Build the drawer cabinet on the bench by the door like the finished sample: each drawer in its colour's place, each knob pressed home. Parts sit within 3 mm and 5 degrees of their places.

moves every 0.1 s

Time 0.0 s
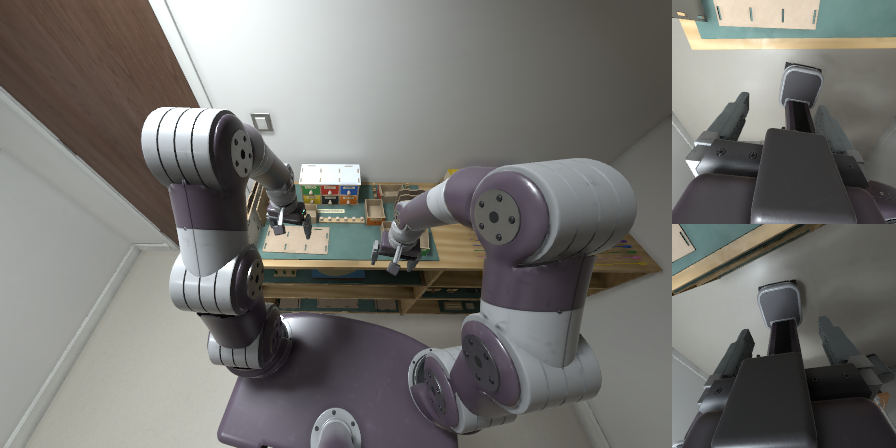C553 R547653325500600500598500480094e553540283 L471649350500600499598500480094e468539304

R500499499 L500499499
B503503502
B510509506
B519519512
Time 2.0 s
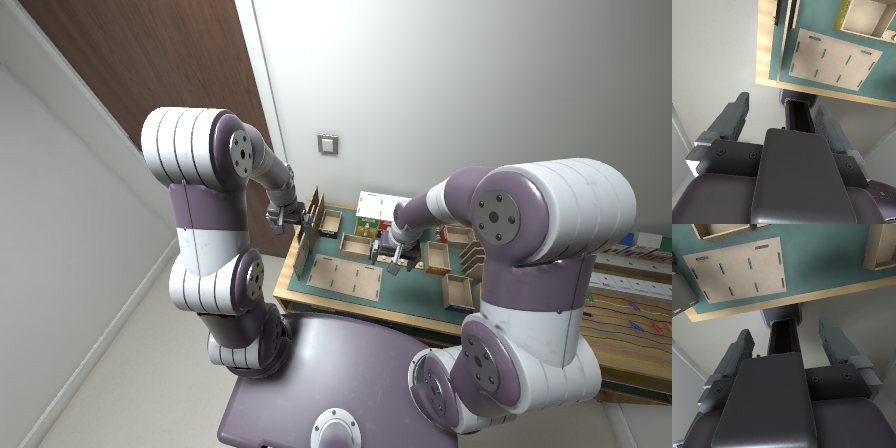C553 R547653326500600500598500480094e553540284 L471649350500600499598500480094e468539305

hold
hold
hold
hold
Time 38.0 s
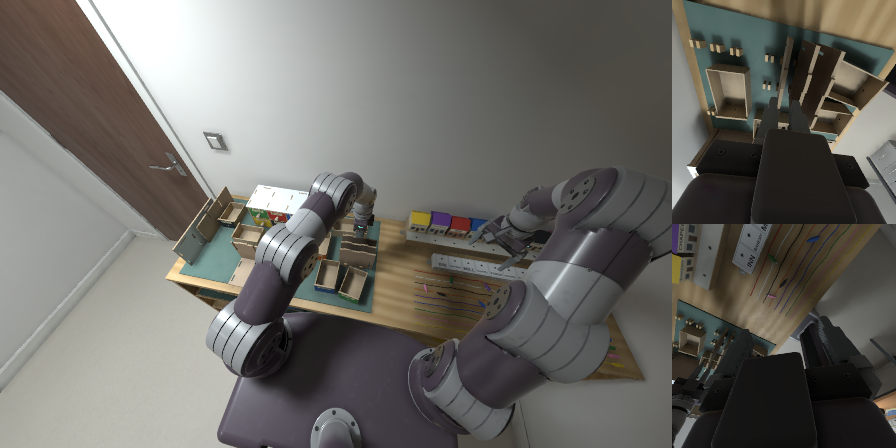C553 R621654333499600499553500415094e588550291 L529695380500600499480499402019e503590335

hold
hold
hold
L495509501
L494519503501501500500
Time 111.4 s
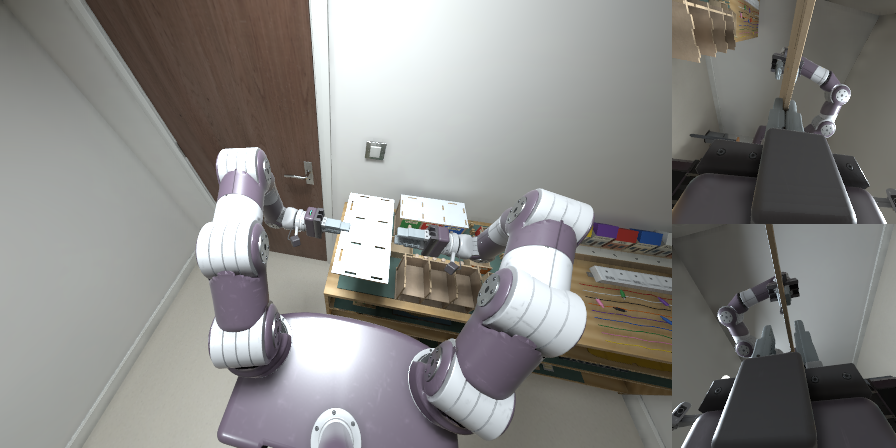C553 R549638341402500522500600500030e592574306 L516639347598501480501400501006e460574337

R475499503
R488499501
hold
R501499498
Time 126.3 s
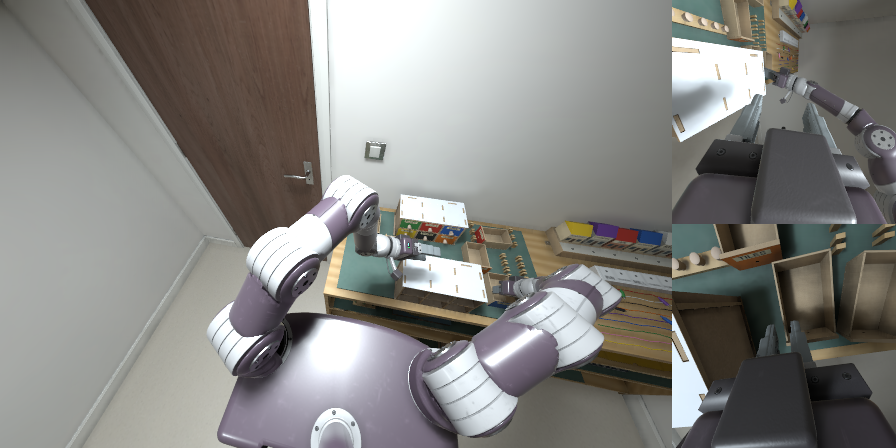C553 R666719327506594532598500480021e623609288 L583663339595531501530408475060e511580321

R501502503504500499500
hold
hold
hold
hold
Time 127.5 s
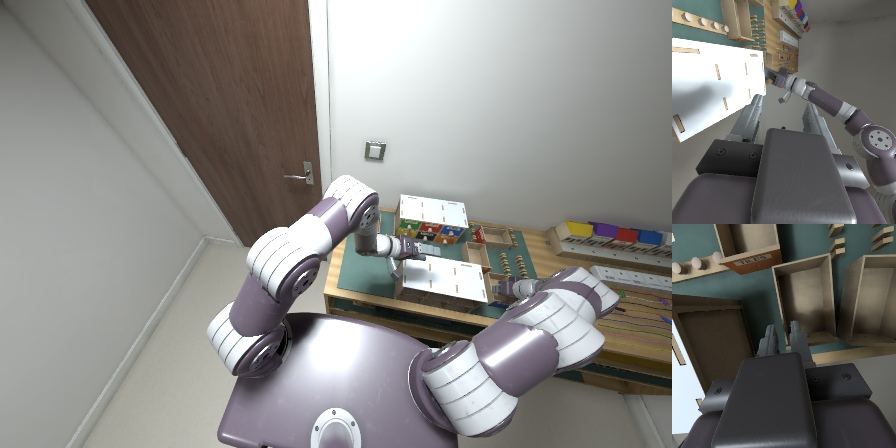C553 R666719328507594534598500480021e623610288 L583663339595531500530408475060e511580321

R495523490499499500500
R496527494
R499523502
R499514504
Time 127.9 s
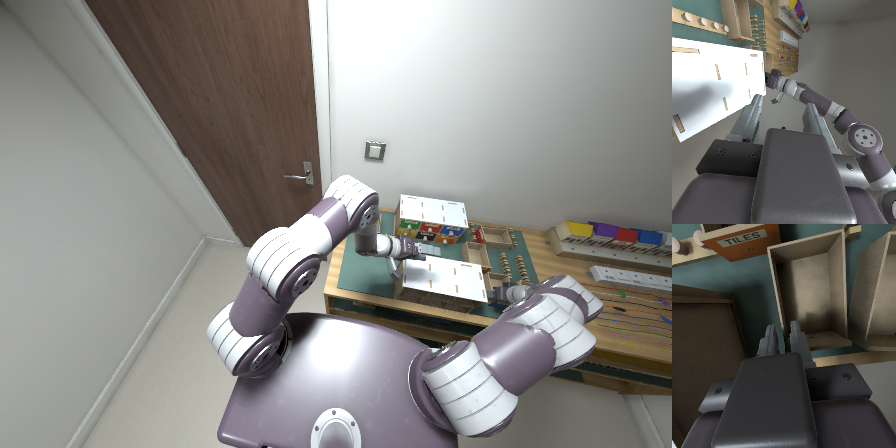C553 R665730326507594533598500481021e623620287 L583663339595531501530408475060e511580321

hold
hold
R498498499500500500479
R499499499
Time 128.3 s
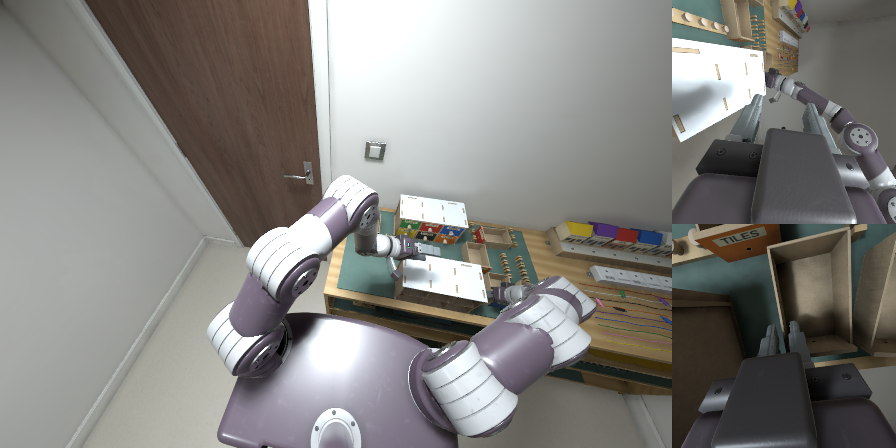C553 R665731327507594533598500481003e623621288 L583663339595531500530408475060e511580321

R499499499
hold
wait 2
R499494499
R499490498
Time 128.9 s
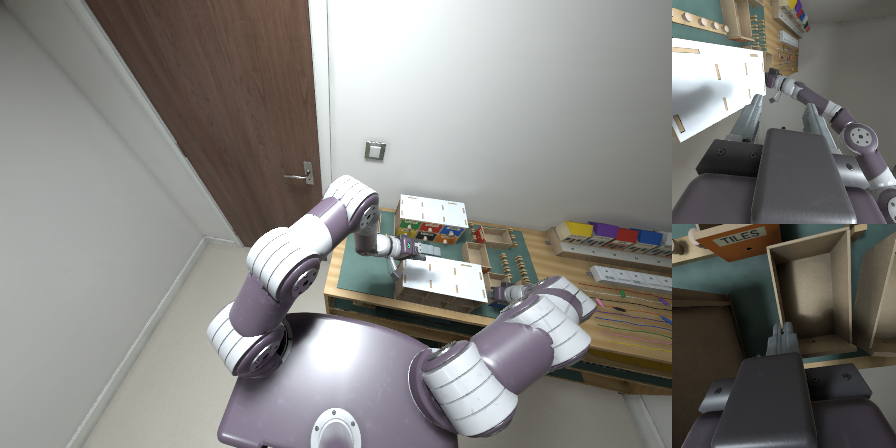C553 R665731327507594533598500481002e623621288 L583663339595531500530408475060e511580321

R497486492
R495486483501499501500
R491485468501499502500
R488485455500499503500
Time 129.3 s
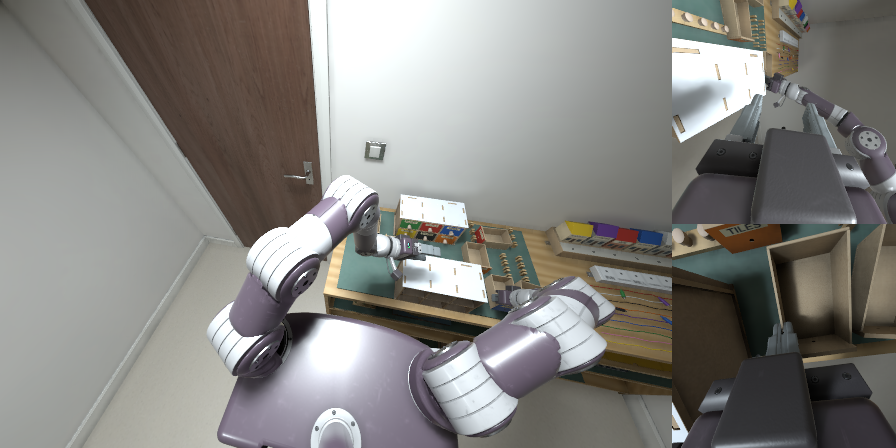C553 R664725319505594534598501481002e624613283 L583663339595531500530408475060e511580321

R486484449
R485484448500500502500
R484484449
R484485450500501500500
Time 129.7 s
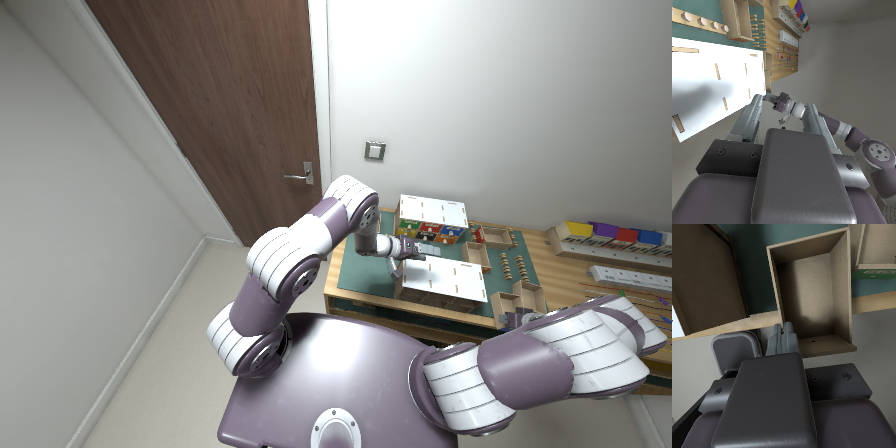C553 R658719299503594534598504481002e623603270 L583663339595531500530408475060e511580321

R484485450500501499500
R483484450500501498500
R483483450499501498500
R483484453499501498500
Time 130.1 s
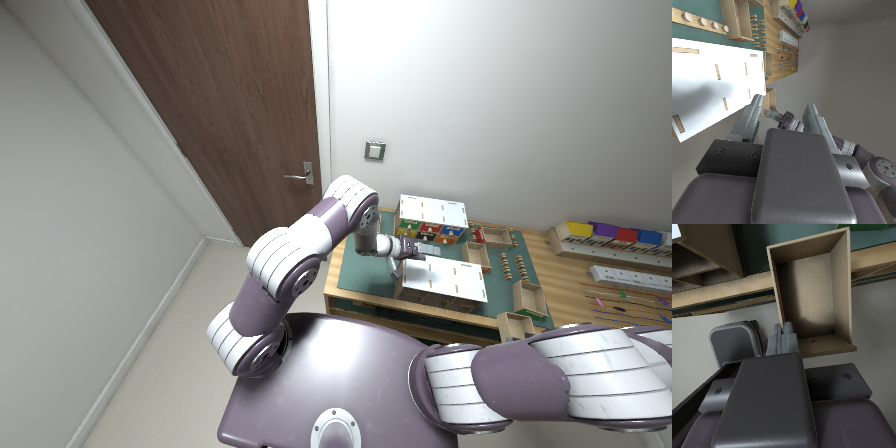C553 R651713278506594534598501479002e619595256 L583663339595531500530408475060e511580321

R488490470499501499500
hold
R499499498
R500499500
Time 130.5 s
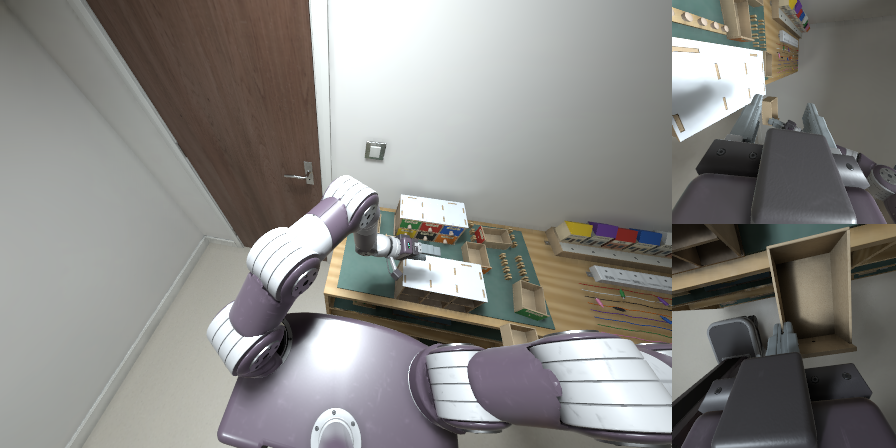C553 R649710271507594533598501479002e617592252 L583663339595531500530408475060e512580322

hold
hold
R498498499500500499500 B500504500
B502515500
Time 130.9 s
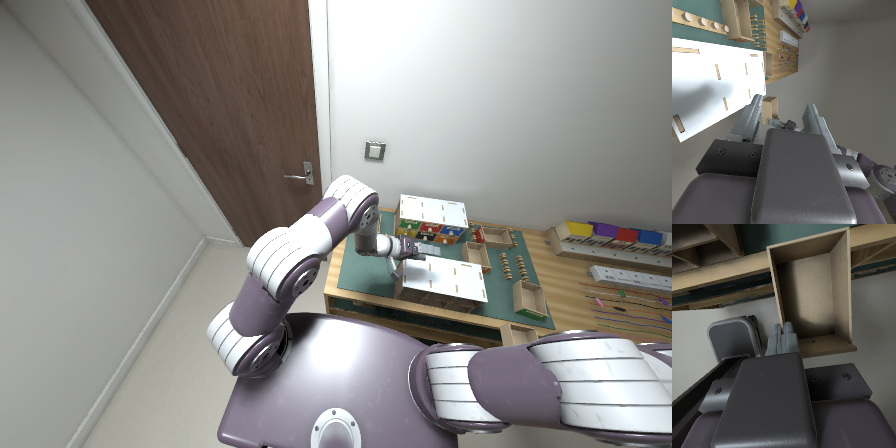C553 R648710271507594533598500479002e616592252 L583663339595531500530408475060e511580322

R498498500 B504530500
B505543500
B506553501
B507558501
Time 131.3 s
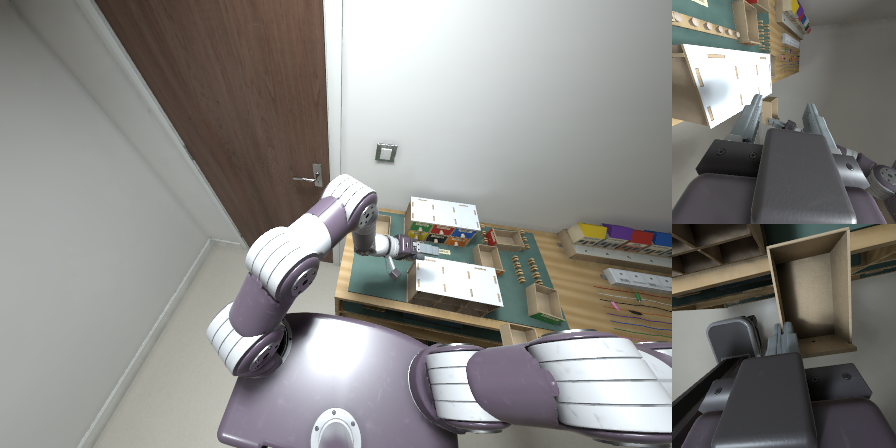C553 R647710271507594533598500479002e614591252 L581663339595531501530408475060e509580322

B507557500
B505550500
B504539500
B503523500
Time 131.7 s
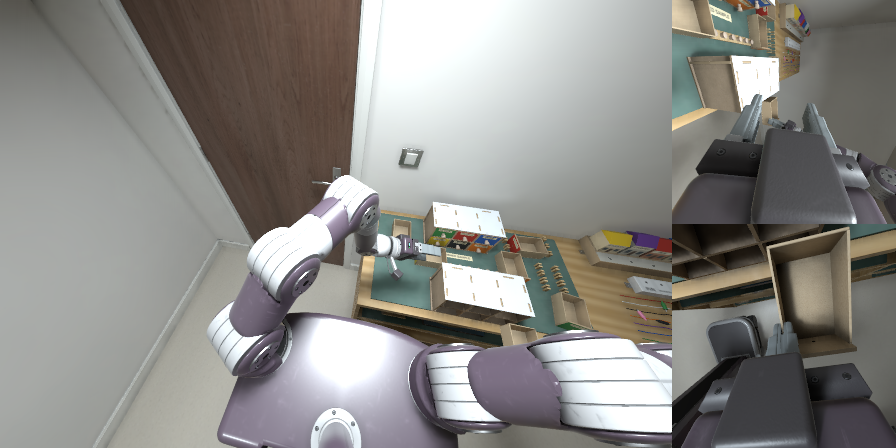C554 R650710270508594533598500479002e619592251 L584663339595531500530408475060e514580320

B501509500
hold
hold
hold
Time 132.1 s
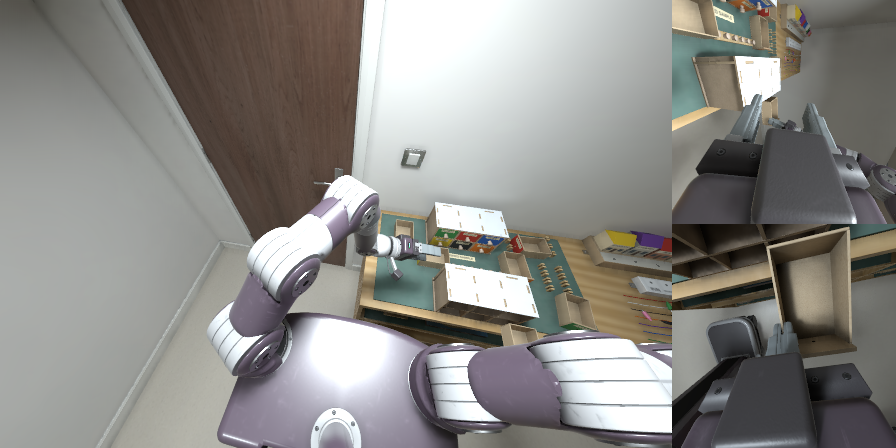C553 R648711271507594533598500479002e616592252 L583663339595531500530408475060e511580321

hold
hold
hold
hold
